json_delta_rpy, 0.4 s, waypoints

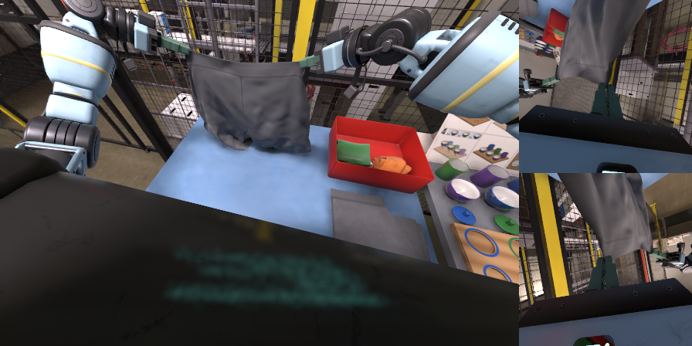R 624 24 415, 51 72 -46, -82 57 -3, 3. L 625 382 415, 53 -72 -45, 81 58 3, 3. Base. Head 14 54. Camera 100 18 620, 56 14 -81, 25 -97 0

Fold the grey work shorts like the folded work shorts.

{"right": {"position": {"x": -5.9, "y": 0.1, "z": -4.1}, "rotation": {"roll": -0.3, "pitch": 0.4, "yaw": 0.5}, "grip": 0.05}, "left": {"position": {"x": -6.1, "y": 0.2, "z": -3.8}, "rotation": {"roll": 0.4, "pitch": 0.3, "yaw": -0.5}, "grip": 0.05}, "base": {"forward": 0.0, "left": 0.1, "turn_left": 0.0}}
